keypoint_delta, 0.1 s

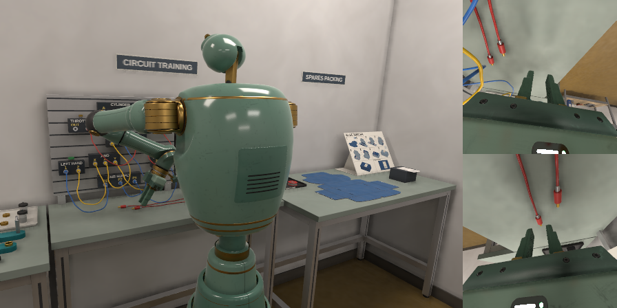R 8 472 1505, 44 86 25, -49 0 87, 26. L -333 457 1204, -43 86 -26, 51 0 -86, 26. Base. Camera 523, 1 20 98, 100 -5 0

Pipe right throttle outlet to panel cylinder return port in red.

R503515501499501501499501501 L500500500 B500500500
